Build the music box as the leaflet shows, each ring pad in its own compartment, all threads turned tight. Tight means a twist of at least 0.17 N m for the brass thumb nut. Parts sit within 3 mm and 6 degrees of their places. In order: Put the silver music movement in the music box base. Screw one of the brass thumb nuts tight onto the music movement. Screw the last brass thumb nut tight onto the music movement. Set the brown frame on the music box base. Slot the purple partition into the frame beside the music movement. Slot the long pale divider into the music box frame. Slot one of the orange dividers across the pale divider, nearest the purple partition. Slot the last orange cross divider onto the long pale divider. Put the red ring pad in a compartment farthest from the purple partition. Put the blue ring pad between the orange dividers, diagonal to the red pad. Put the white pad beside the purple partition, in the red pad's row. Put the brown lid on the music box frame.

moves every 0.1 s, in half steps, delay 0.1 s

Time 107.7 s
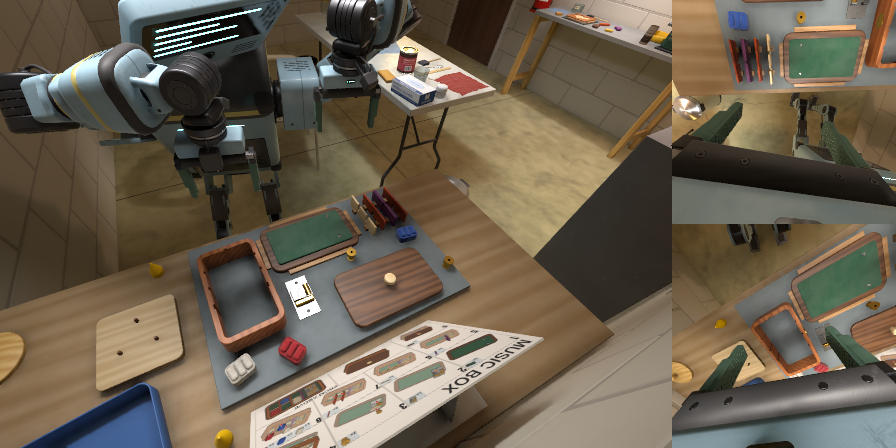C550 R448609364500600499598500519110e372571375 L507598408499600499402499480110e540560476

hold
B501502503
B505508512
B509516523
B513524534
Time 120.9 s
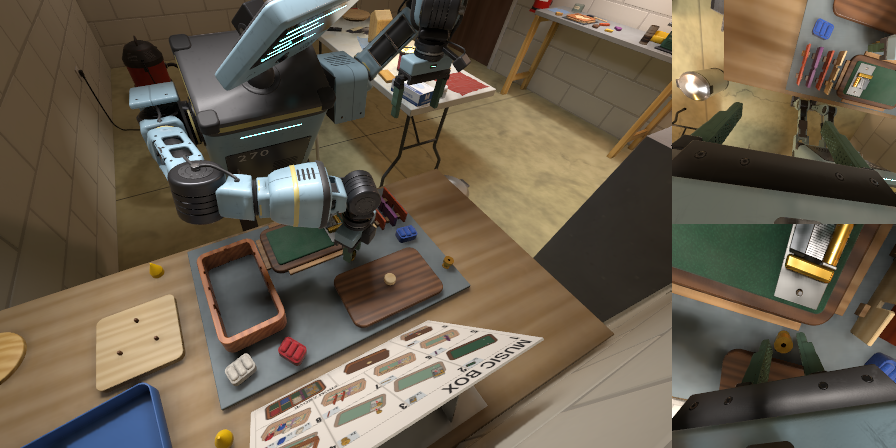C550 R516662364500600500555500584035e439602355 L551598429500600499411499455110e565559504

hold
R500500500500500500465
hold
hold
hold
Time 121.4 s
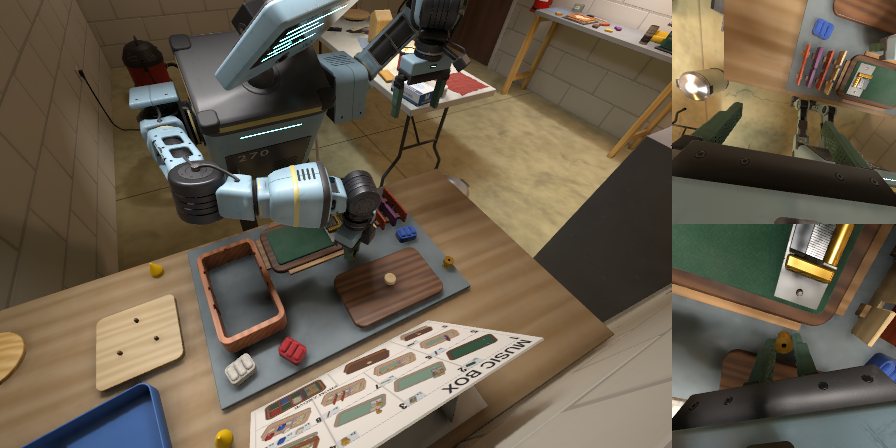C550 R516662364500600500555500584024e439602355 L551598429500600499411499455110e565559504

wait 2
R500496500
R500488500
R499474503499498498500
R496462508499494498500
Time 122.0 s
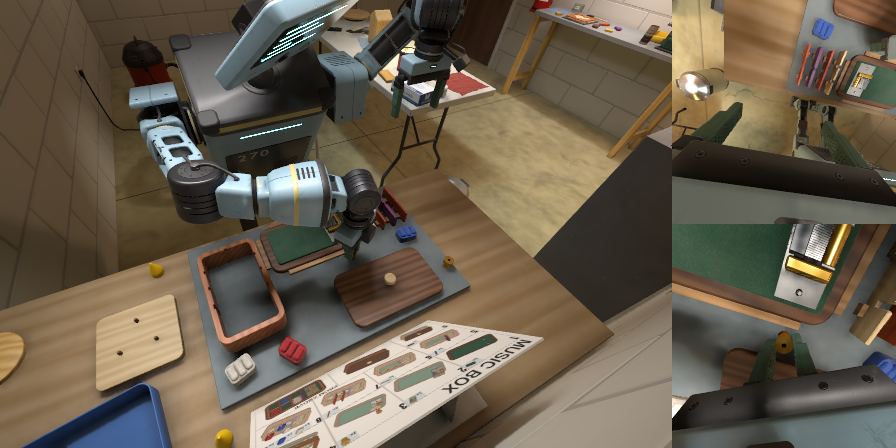C550 R516661364500600500555500584024e439601355 L551598429500600499411499455110e565559504

R491456518500484500500
R484456533501472502500
R474462552500460500500
R464474568500446500500
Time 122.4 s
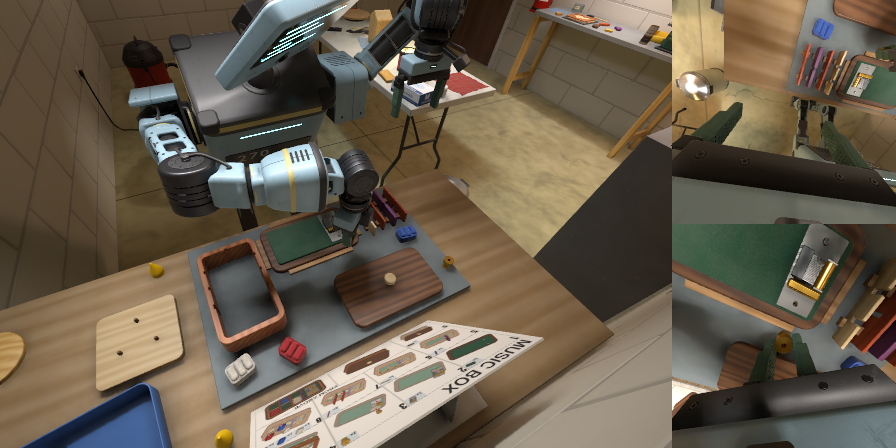C550 R513651370500600500541500591024e437597354 L551598429500600499411499455110e565559504

R459484578500436500500
R458488585503432501500e491486499
R461492577503438501500
R468494566500446500500
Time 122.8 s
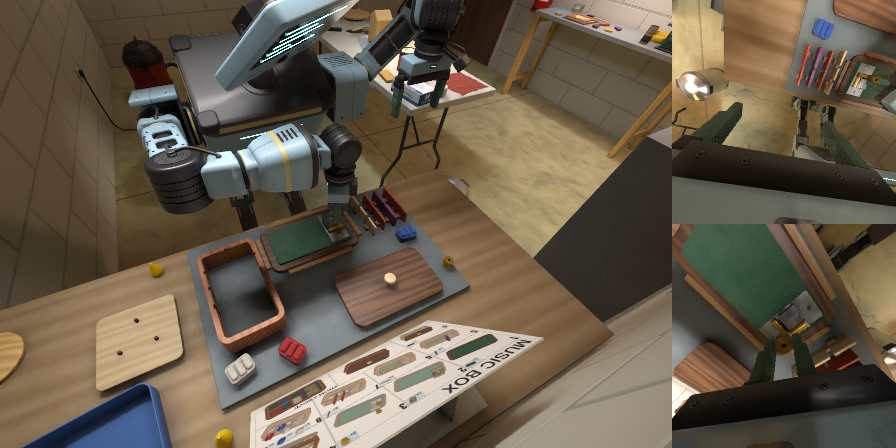C550 R503648388500600500489500599024e433593353 L551598429500600499411499455110e565560504

R475496549500460500500
R484498533501474502500
R493498517503486501500
R496500508
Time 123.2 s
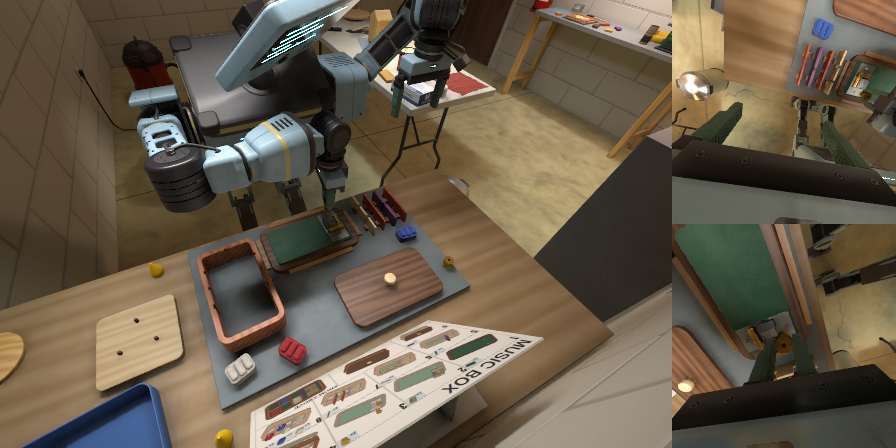C550 R499647396500600500468500595024e434593354 L551598429500600499411499455110e565560504

hold
hold
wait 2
R502506499
R502514499
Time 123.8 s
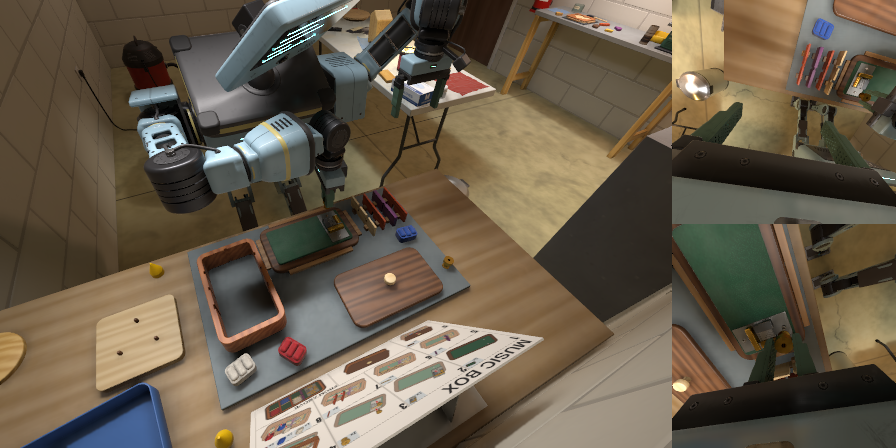C550 R499647396500600501467499595024e434594353 L551598429500600499411499455110e565560504

R500526500
R498532501
R500530500
R500524500
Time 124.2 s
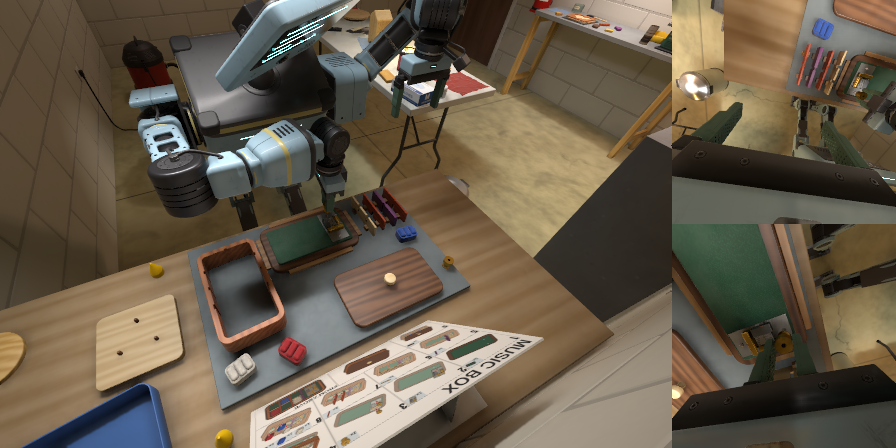C550 R499653396500600500467499595024e434597353 L551598429500600499411499455110e565560504

R500516500
R500508500
hold
hold
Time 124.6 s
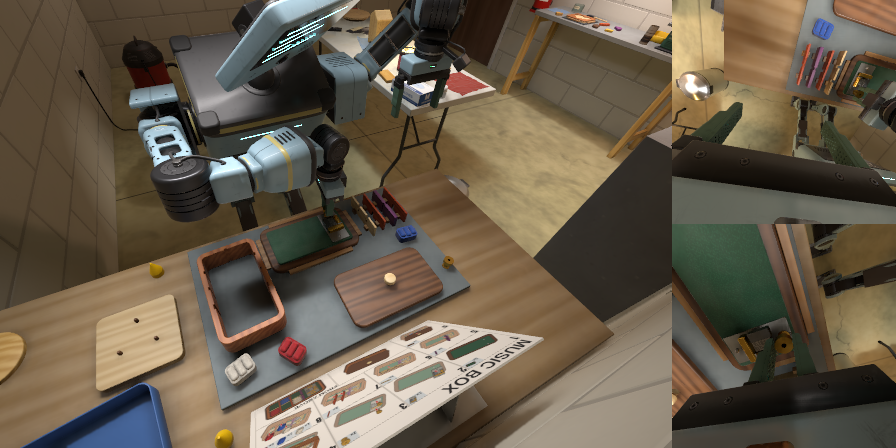C550 R499656396500600500468500595024e435598353 L551598429500600499411499455110e565560504

R500504500500504500500
R500504500500516500500
R500504500500554500500e501488504
R500504500498590501500
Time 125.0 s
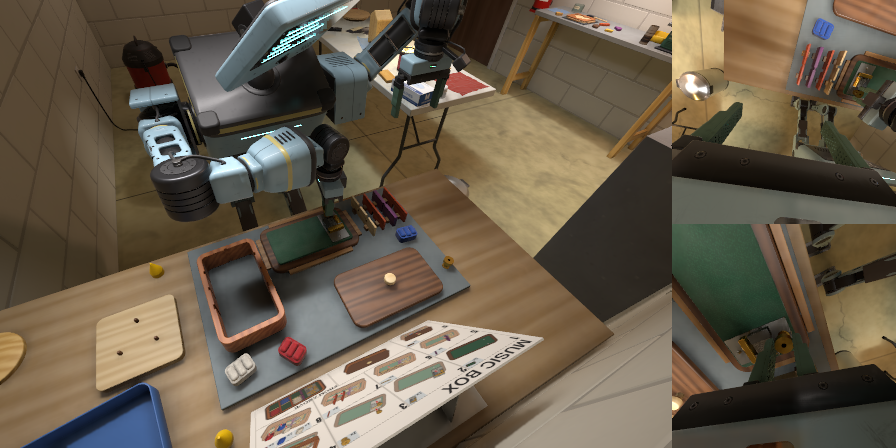C550 R499656396500600500477500597024e435598353 L551598429500600499411499455110e565560504

R500504500498608501500
R500504500498612501500
R500504500501614502500e500478506
R500504500501612502500
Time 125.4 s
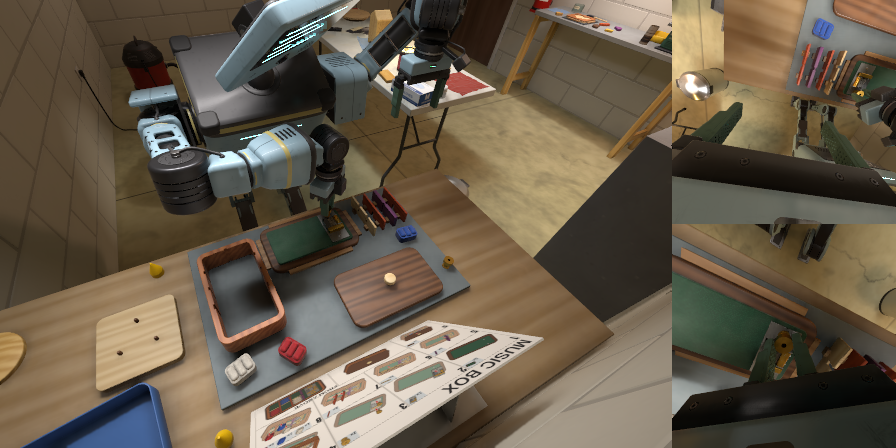C550 R499656396500600500552500585024e434594354 L551598429500600499411499455110e565560504

R500504500498612501500
R500504500498612501500
R500502500499614503500e501474510
R500502500501614502500
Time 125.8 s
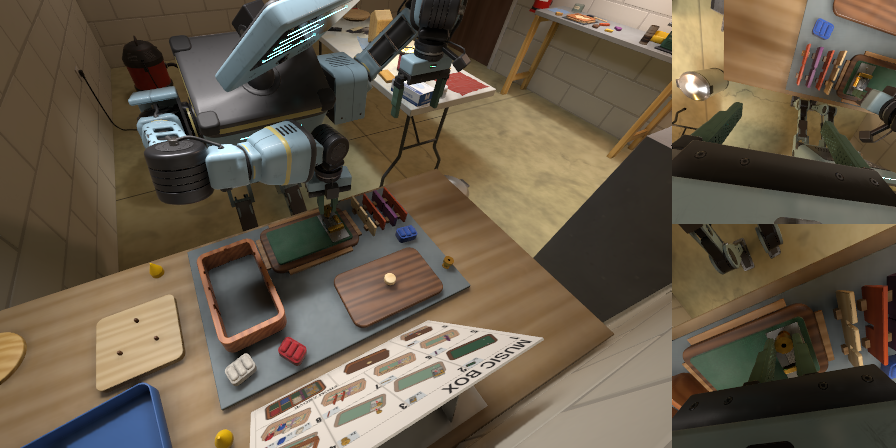C550 R499656396500600500600500508024e434588355 L551598429500600499411499455110e565560504

R500502500498614501500
R500502500498612501500e503472514
R502502499499612503500
R502502499499612503500
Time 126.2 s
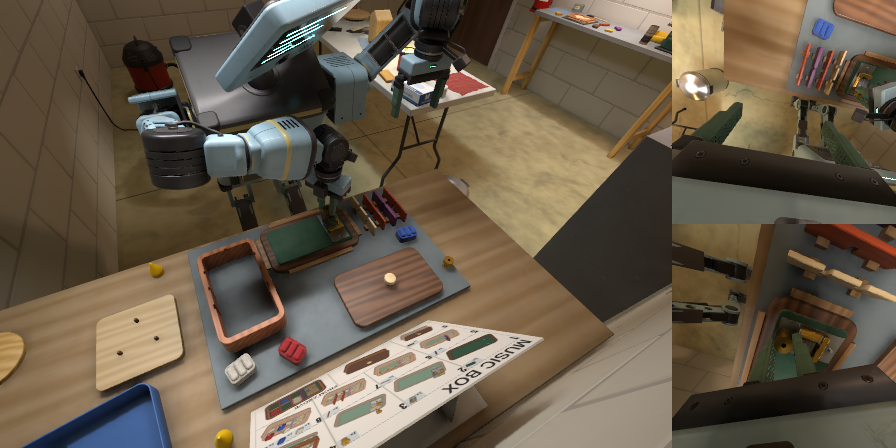C550 R499656396500600500573500431024e434582358 L551598429500600499411499455110e565560504

R502502499498612501500e502468516
R499502498500612500500
R499502498500610500500
R499502498498612501500e505464526
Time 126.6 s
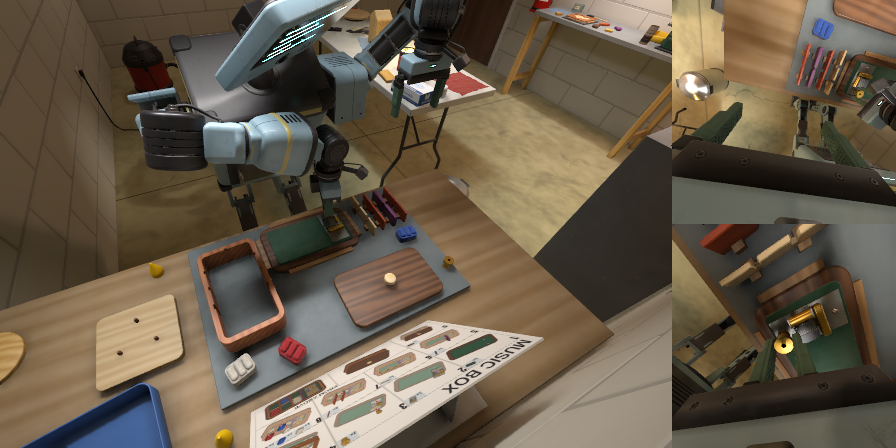C550 R499656396500600501509500400024e434578360 L551598430500600499411499455110e565560504

R501502497499612503500
R499502498499612503500
R499502498499612503500
R499502498499612503500e507460538
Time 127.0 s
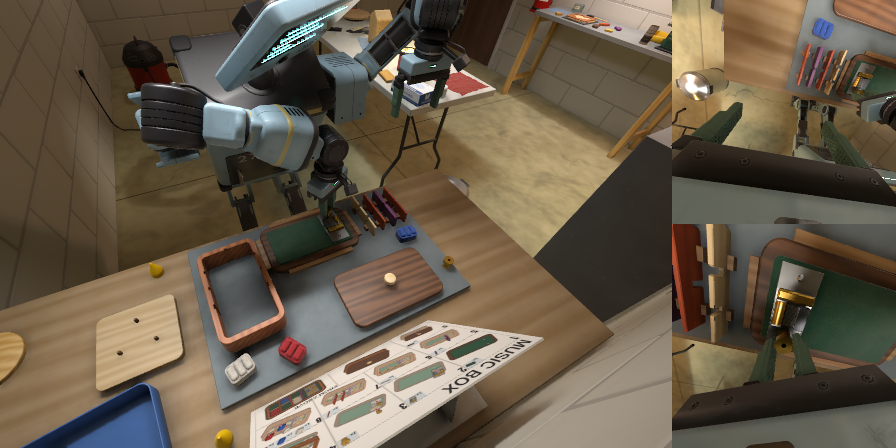C550 R499656396500600501425501433024e435569366 L551598429500600499411499455110e565560504

R499502498497612503500
R499502498497612503500
R499502498499608503500
R499500498499602503500e508474535
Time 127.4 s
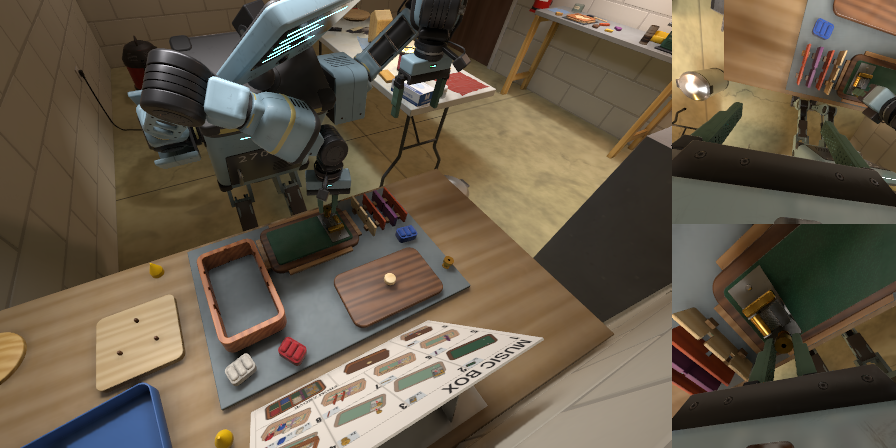C550 R499656396501600501400500509024e436561375 L551598429500600499411499455110e565560504

R499500498499602503500e507482527
R499500498499600503500e506490517
R499500498499576503500e505498507
R499500498499536503500
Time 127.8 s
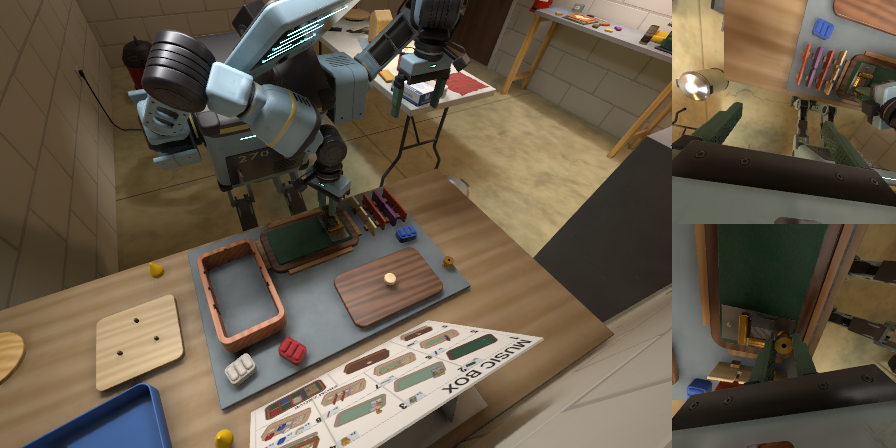C550 R499656396501600501425500567024e437558379 L551598429500600499411499455110e565560504

hold
hold
R499502498500494500512e499508490
R500502500500482500500e495518474
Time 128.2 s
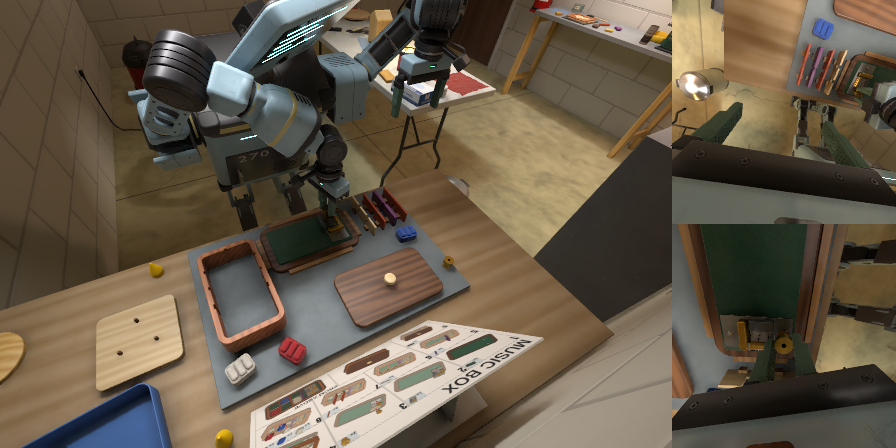C550 R499656396500600500431500573024e437558379 L551598429500600499411499455110e565560504

R498502501501446502500e490546442
R500500500500408500500e489568426
R501500497502390499500e489568434
R500500500500390500500
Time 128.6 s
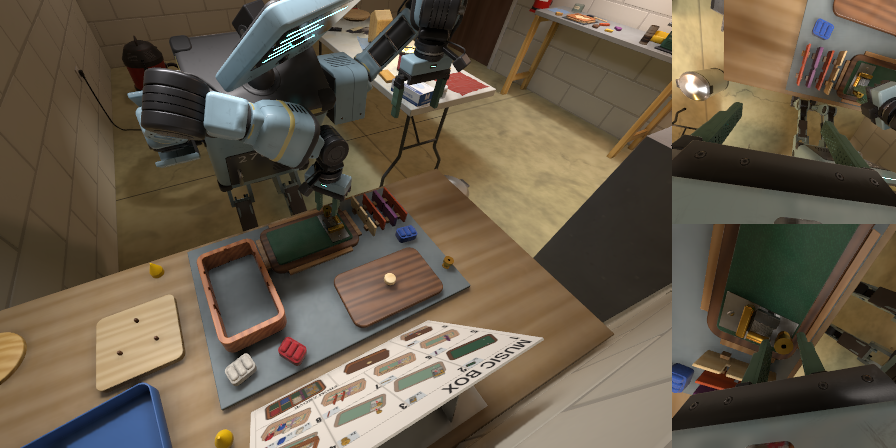C550 R499656396500600501403500523036e435570366 L551598429500600499411499455110e565560504

R501500502499388498500
R500500500501388497500
R499500498502390499500
R500500500500390500500
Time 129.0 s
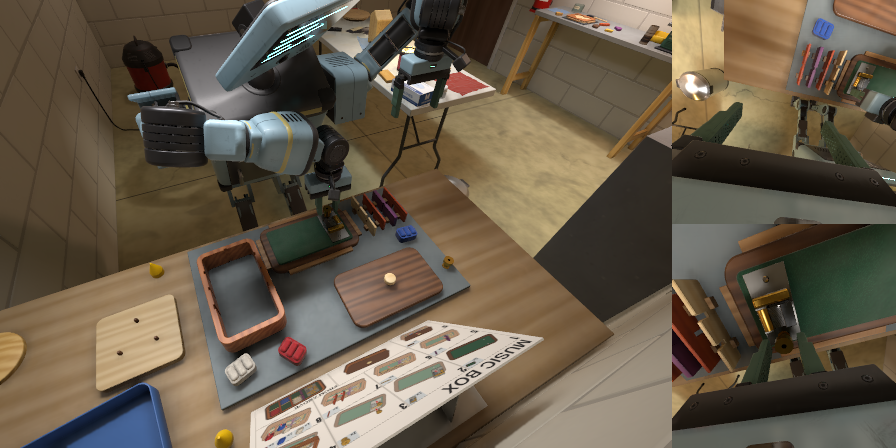C550 R499656396500600500412500452036e434577361 L551598429500600499411499455110e565560504

R501500502499390498500
R500500500502390499500
R500500500502388499500e498524488
R500500500502388499500
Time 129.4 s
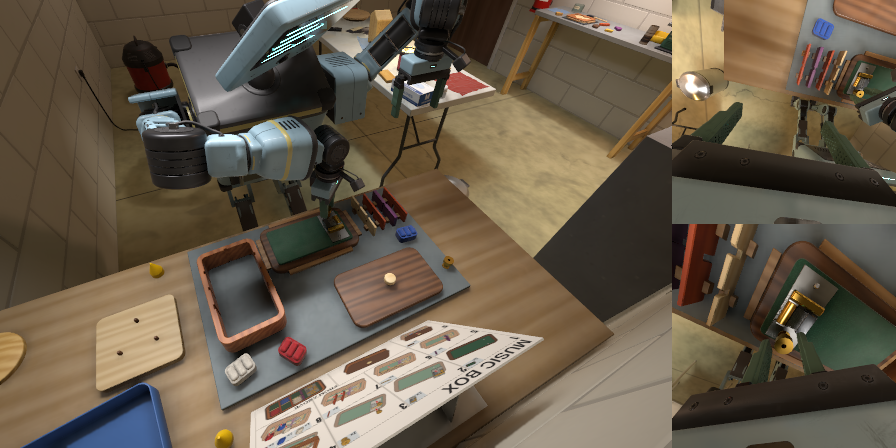C550 R499656396500600500486500401036e434585357 L551598429500600499411499455110e565560504

R500500500499388498500
R500500500499388498500
R500500500502390499500
R500500500502388499500e502520495
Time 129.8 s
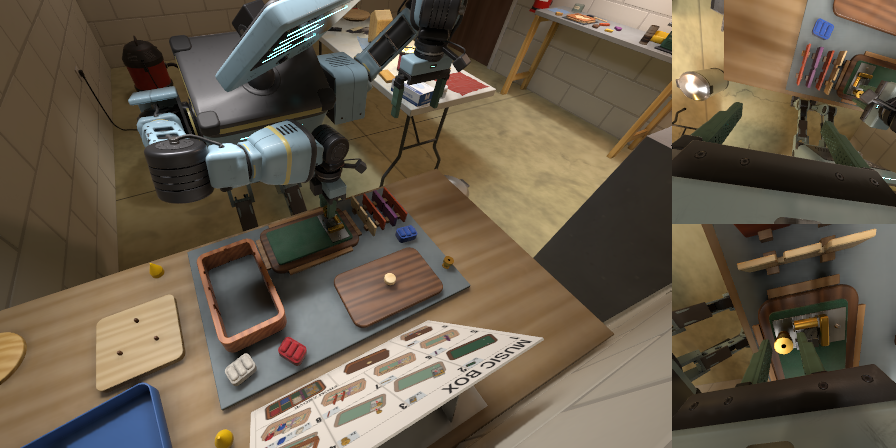C550 R499656396500600500555500417036e434589355 L551598429500600499411499455110e565560504

R500500500500388500500
R500498500500388500500
R501500502502390499500
R502500499502390499500e501518496
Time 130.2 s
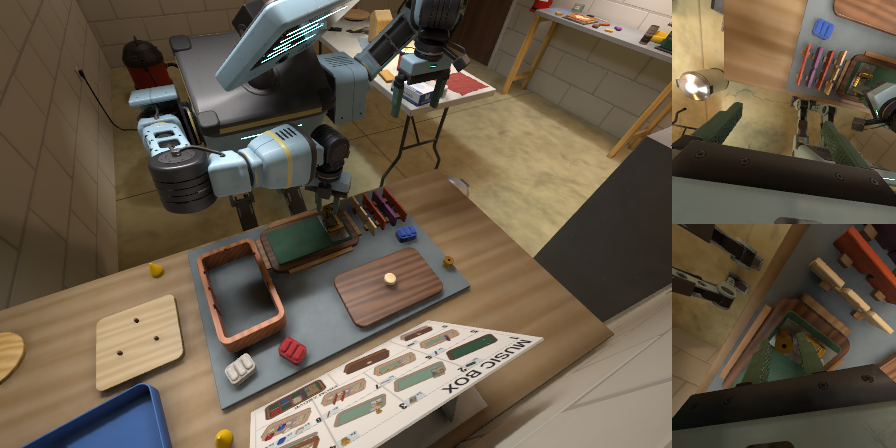C550 R499656396500600500599500485036e434594354 L551598429500600499411499455110e565560504

R500500500500390500500
R500500500499388498500
R500500500502388499500
R500500500502390499500e501514496
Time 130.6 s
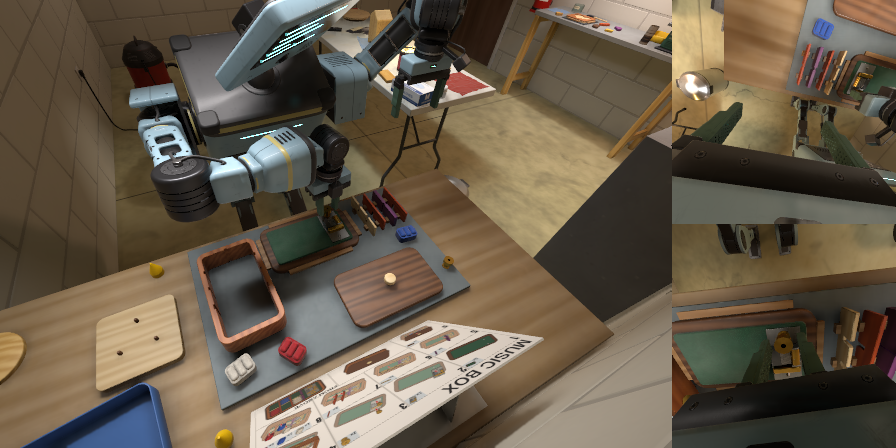C550 R499656396500600500578500562036e435598353 L551598429500600499411499455110e565560504

R500500500500388500500
R500500500500388500500
R500500500500388500500
R500500500502396499500e497506497
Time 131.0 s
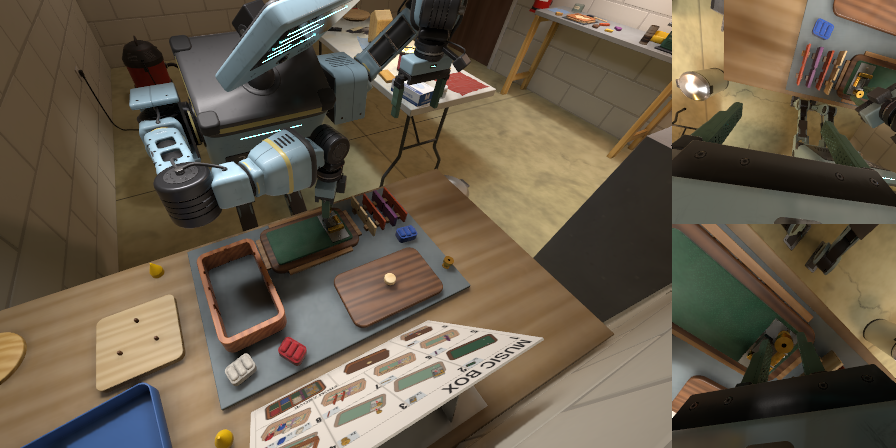C550 R499656396500600500496500600036e435602352 L551598429500600499411499455110e565560504

R500500500500434500500
R500500500500476500500
hold
R500500500
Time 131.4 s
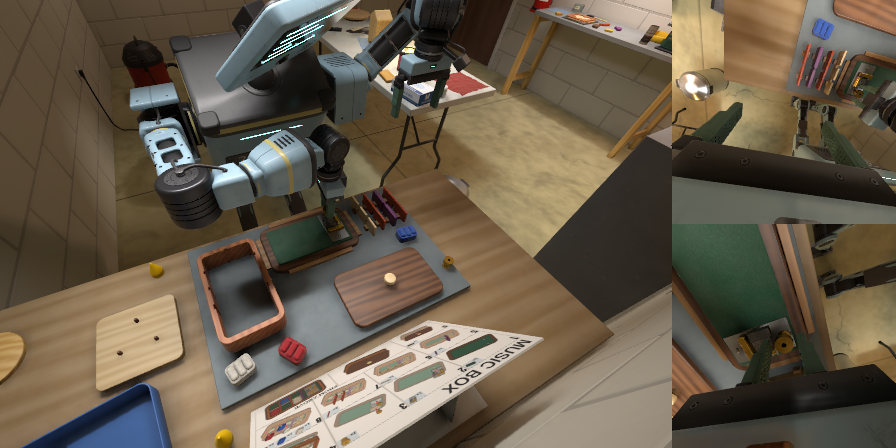C550 R499656396500600500467500595036e435602352 L551598429500600499411499455110e565560504

R500500500500502500464
R500500500500504500500
R500500500500516500500
R500500500500552500500
R500500500498590501500
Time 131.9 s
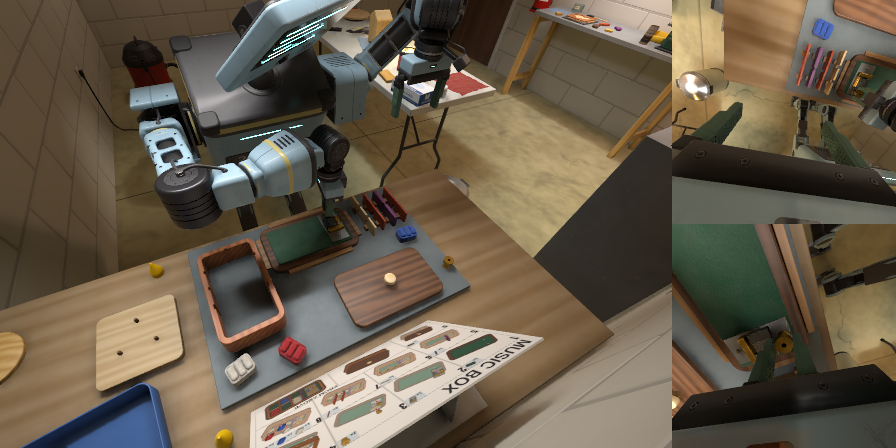C550 R499656396500600500477500597024e435602352 L551598429500600499411499455110e565560504

R500500500498608501500
R500500500498610501500
R500500500498612501500e499478504
R500500500498612501500
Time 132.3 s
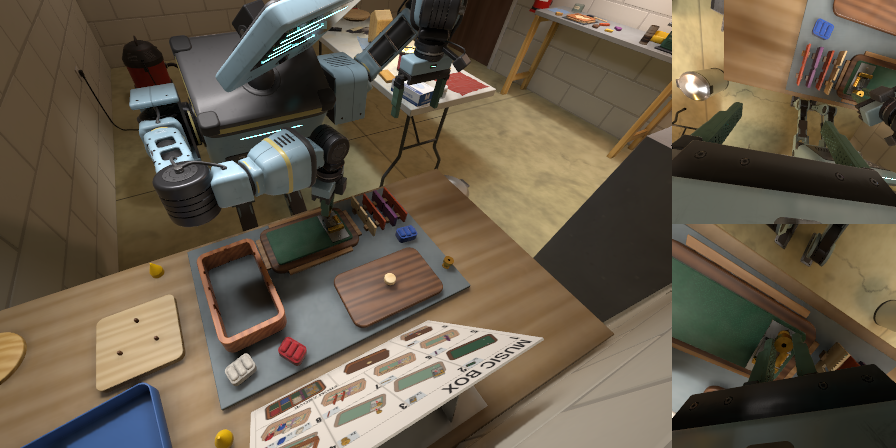C550 R499656396500600500544500590024e435600352 L551598429500600499411499455110e565560504

R500500500498612501500
R500500500500614500500
R500500500500612500500
R500500500499610503500e499480504
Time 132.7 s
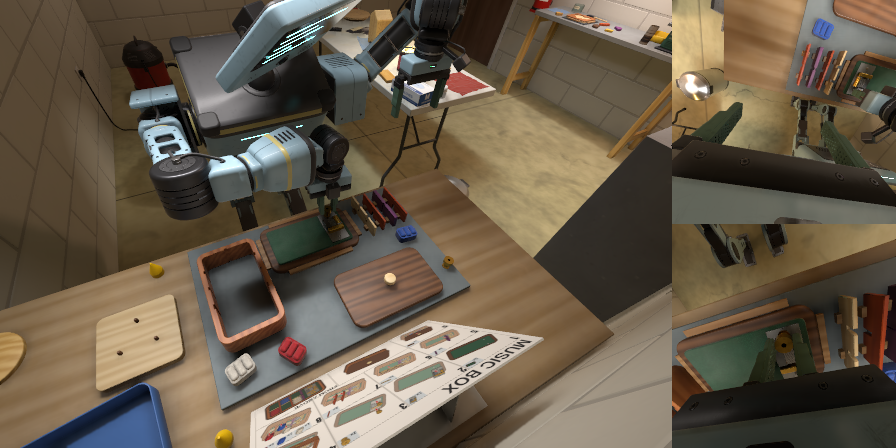C550 R499656396500600500599500517024e434596353 L551598429500600499411499455110e565560504

R500500500499610503500
R500500500499610503500
R500500500498612501500e503476509
R500500500500612500500
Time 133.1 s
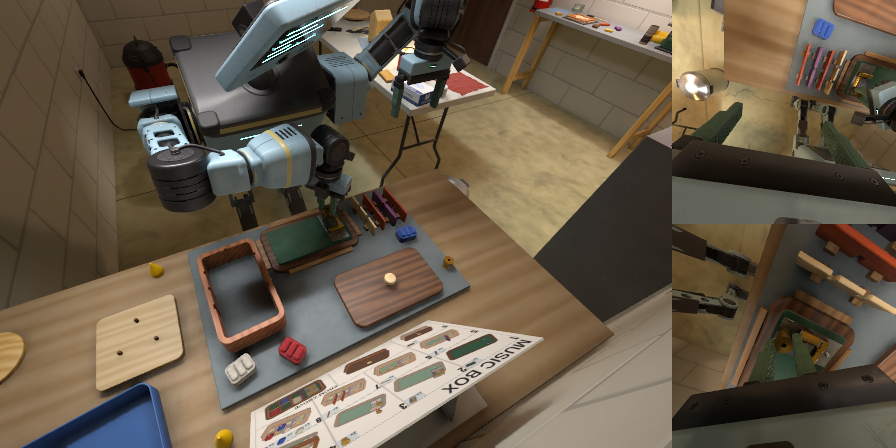C550 R499656396500600500580500440024e434591354 L551598429500600499411499455110e565560504

R500500500500612500500
R500500500498612501500e502472512
R500500500499612503500
R502500499499612503500
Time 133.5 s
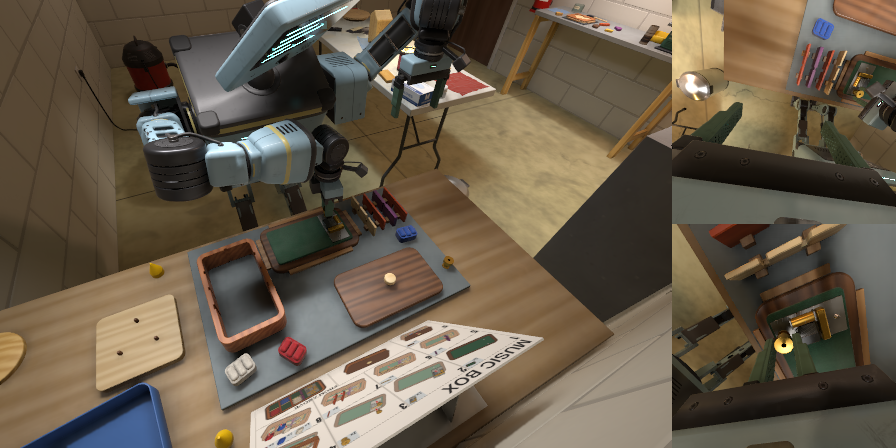C550 R499656396500600500519500402024e434587356 L551598429500600499411499455110e565560504

R502500499498612501500
R502500499498612501500e498468513
R500500500498610501500
R499500498498610501500
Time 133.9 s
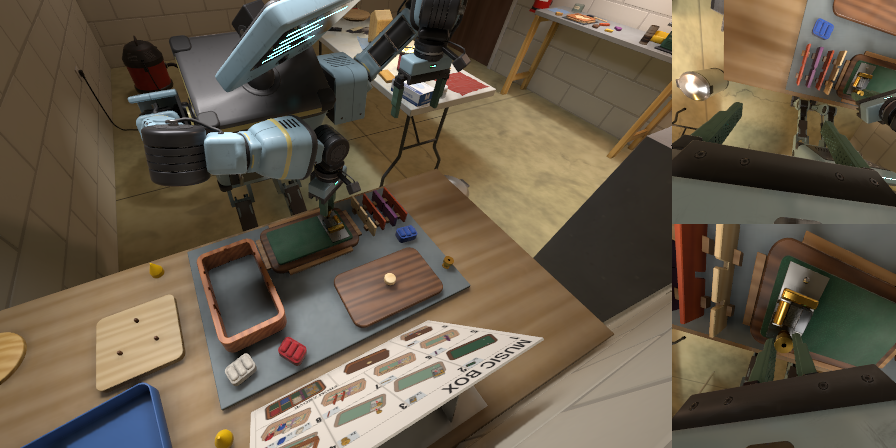C550 R499656396500600501440500420024e434582358 L551598429500600499411499455110e565560504

R499500498498612501500
R499500498499612503500e505462526
R499500498499610503500
R499498498499612503500
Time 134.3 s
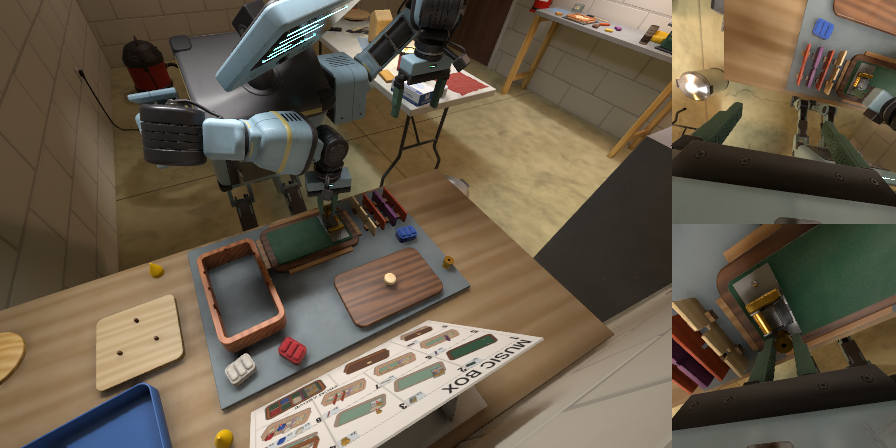C550 R499656396501600501400501500024e434573364 L551598429500600499411499455110e565560504

R499498498499612503500
R499498498499604503500
R499500498499564503500
R499498498499524503500
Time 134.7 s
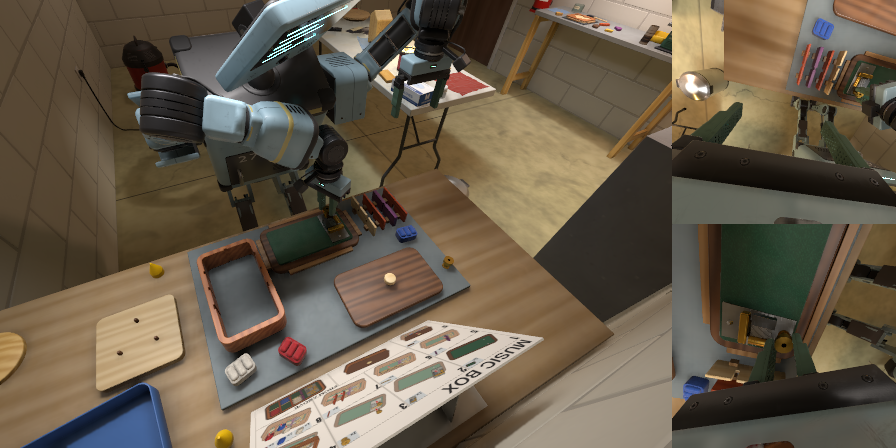C550 R499656396501600501424500565024e435567368 L551598429500600499411499455110e565560504

hold
hold
R500500500500494500512
R500500500500484500500
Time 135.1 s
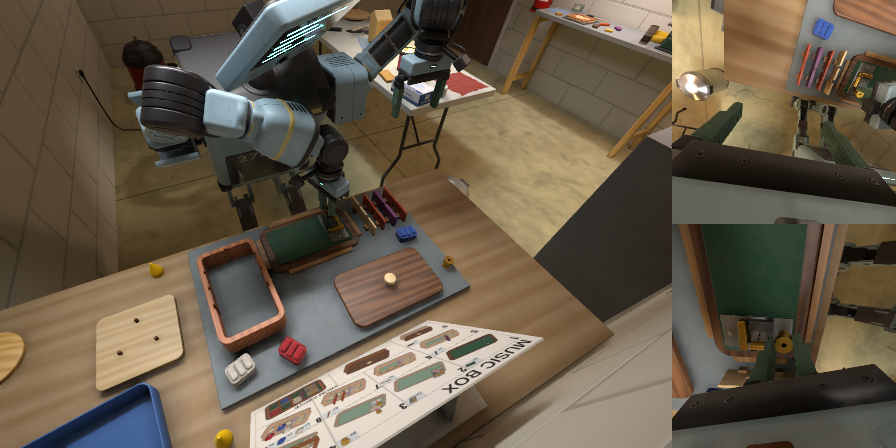C550 R499656396500600500432500573024e435566369 L551598429500600499411499455110e565560504

R500500500500446500500
R500500500500410500500
R500500500502392499500
R500500500502388499500
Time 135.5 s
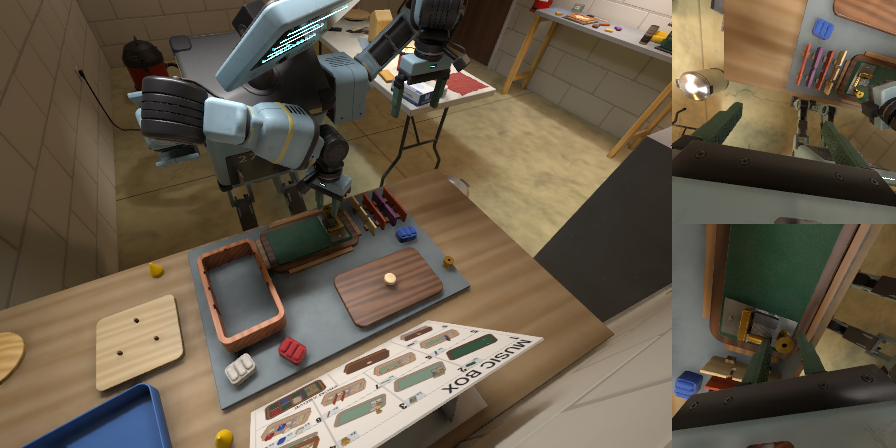C550 R499656396500600500406500533036e435572364 L551598429500600499411499455110e565560504

R500500500500388500500
R500500500499388498500e498528482
R500500500501390497500
R500500500502390499500
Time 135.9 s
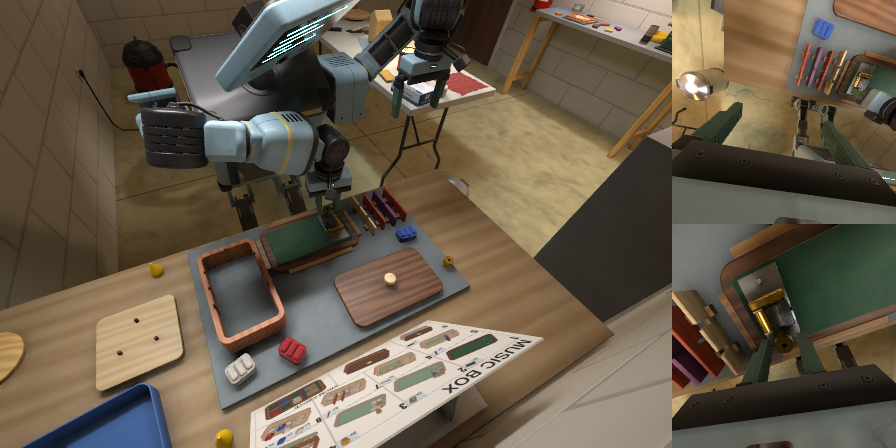C550 R499656396500600500408500462036e434577360 L551598429500600499411499455110e565560504

R500500500500390500500
R500500500499390498500e500524489
R500500500502388499500
R500502500502386499500
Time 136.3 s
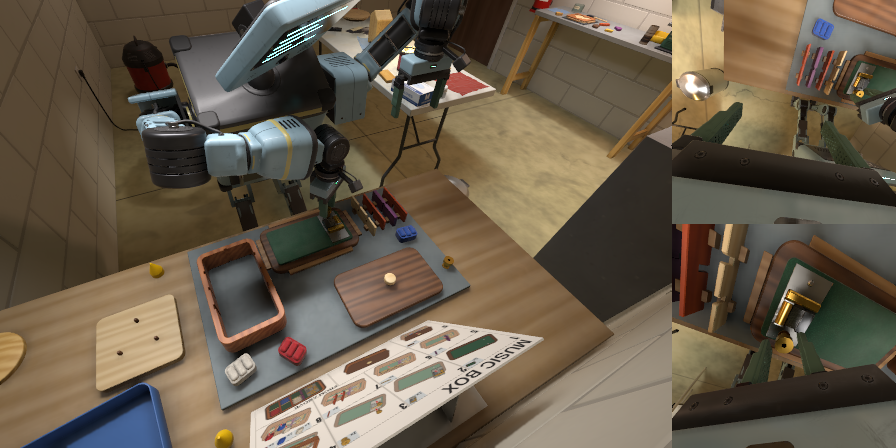C550 R499656396500600500475500403036e434585356 L551598429500600499411499455110e565560504

R500500500501388497500
R500500500500390500500e502518495
R500500500500390500500
R501500502502388499500
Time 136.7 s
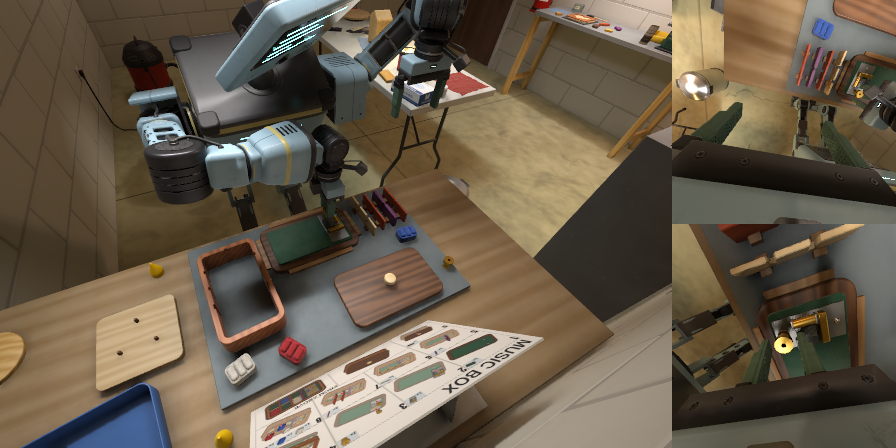C550 R499656396500600500555500416036e434591355 L551598429500600499411499455110e565560504

R500500500502388499500
R500500500499388498500e501516496
R500500500499390498500
R500500500502388499500
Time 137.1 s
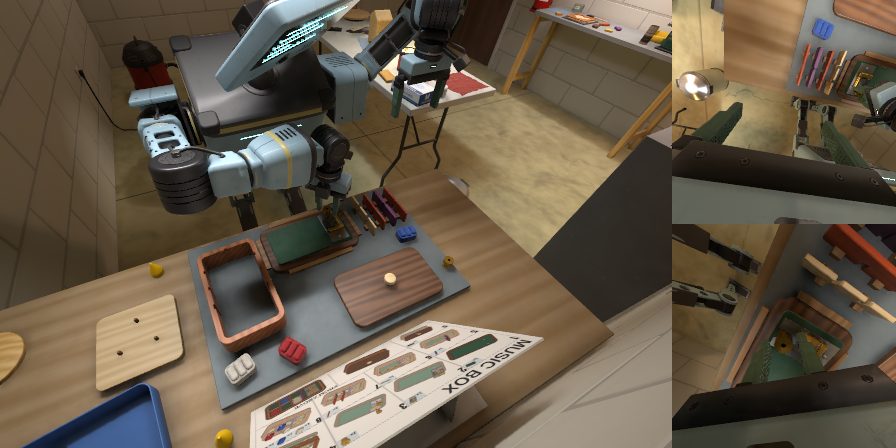C550 R499656396500600500597500474036e434594354 L551598429500600499411499455110e565560504

R500502500502388499500
R500500500500390500500e501514497
R500500500500388500500
R502500499500388500500
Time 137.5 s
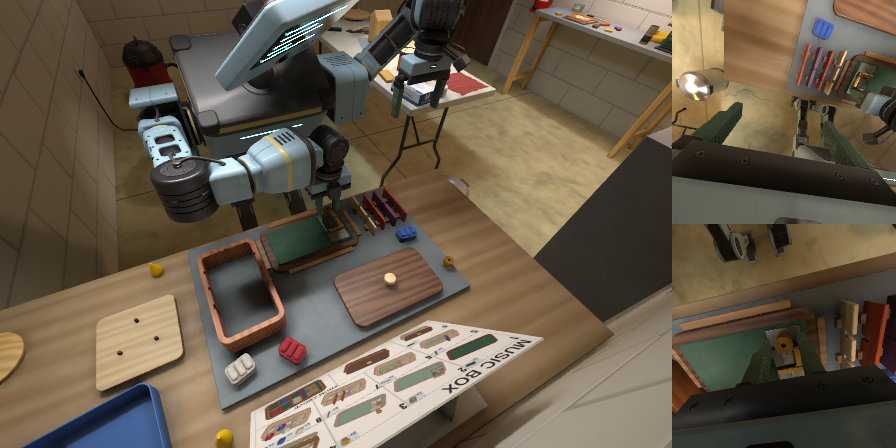C550 R499656396500600500578500562036e435599353 L551598429500600499411499455110e565559504

R500500500500388500500
R500500500500388500500e499506498
R500500500502390499500
R500500500502398499500
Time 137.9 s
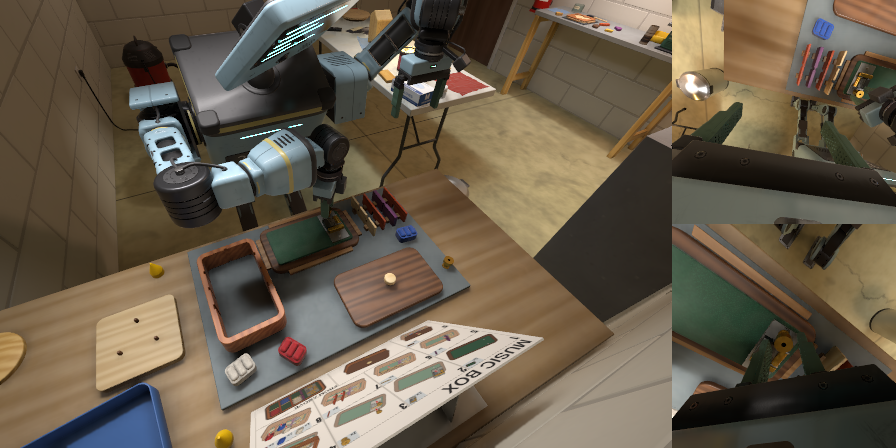C550 R499656396500600500506500600036e435602352 L551598429500600499411499455110e565560504

R500498500500436500500
R500500500500476500500
hold
hold
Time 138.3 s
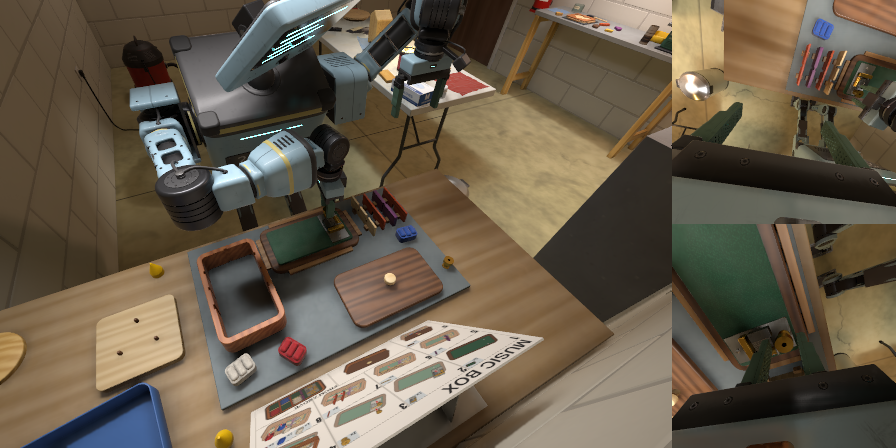C550 R499656396500600500468500595036e435603352 L551598429500600499411499455110e565560504

R500500500500504500464
R500500500500516500500
R500500500498554501500
R500500500498590501500
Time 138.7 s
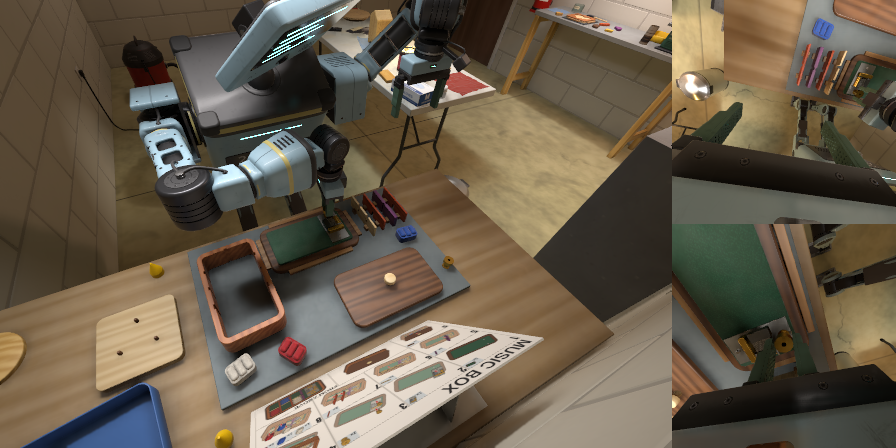C550 R499656396500600500477500597024e435603352 L551598429500600499411499455110e565560504

R500500500500608500500e501482504
R500500500500612500500
R500500500498612501500
R500500500498612501500
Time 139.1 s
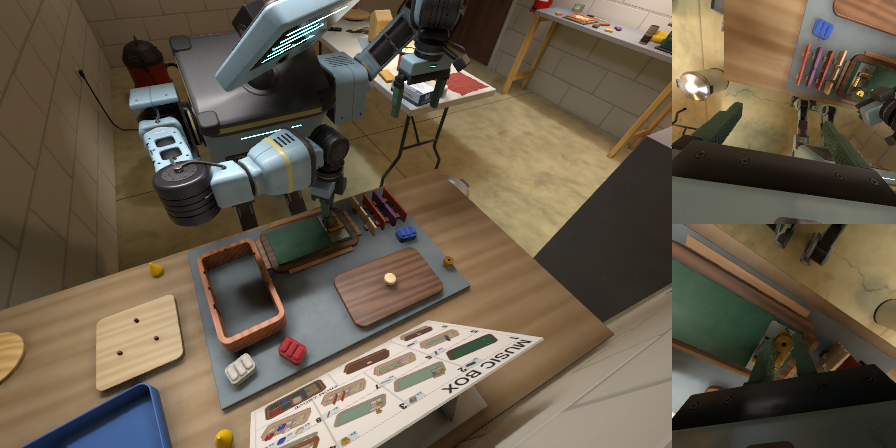C550 R499656396500600500553500585024e434599352 L551598429500600499411499455110e565560504

R501500502499612503500
R501500502501612502500e502480506
R501500502500610500500
R500500500498610501500
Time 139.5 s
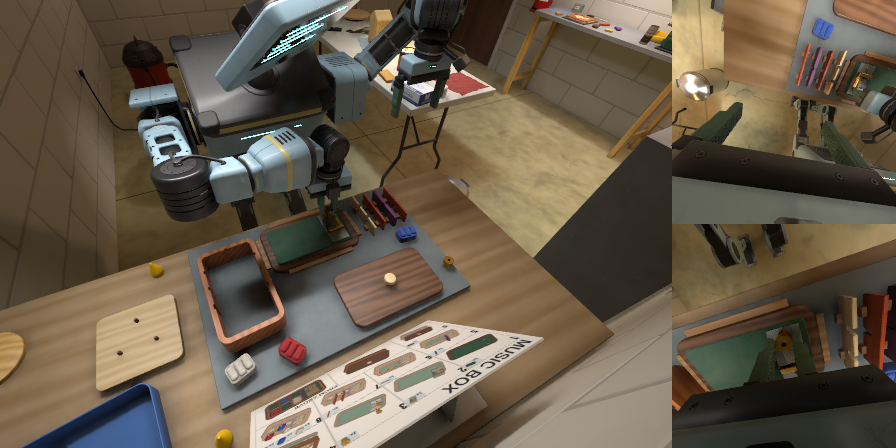C550 R499656396500600500598500518024e434596353 L551598429500600499411499455110e565560504

R500500500498612501500
R500500500498612501500e500478506
R500500500501610502500
R500500500501612502500
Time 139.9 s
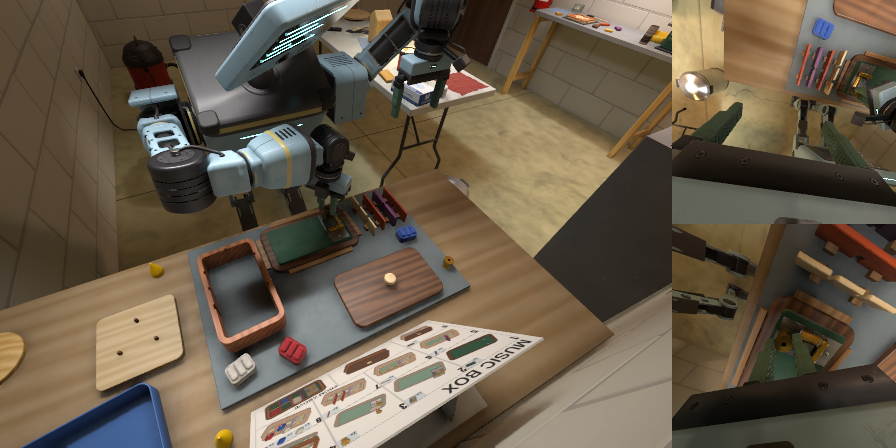C550 R499656396500600500585500448024e434593354 L551598429500600499411499455110e565560504

R500500500498612501500e501474510
R500500500498612501500
R500500500499612503500
R502500499498612501500e500472511
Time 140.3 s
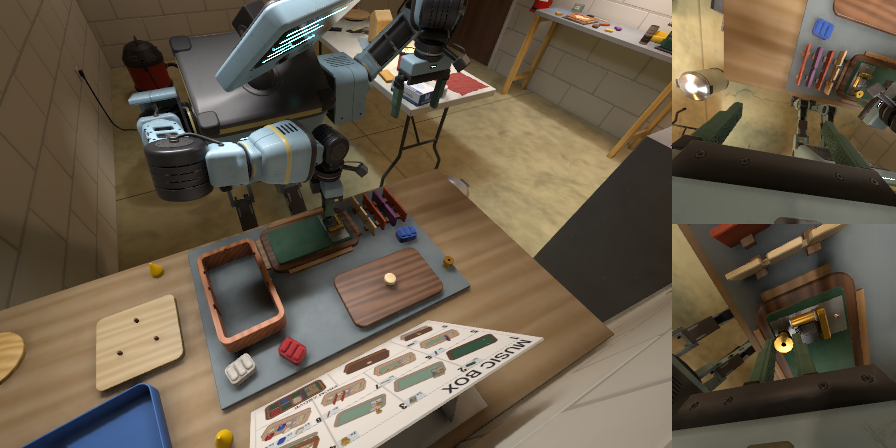C550 R499656396500600500519500402024e434588355 L551598429500600499411499455110e565560504

R501500497498612501500
R501500497498612501500
R499500498498612501500e502468516
R499500498498612501500
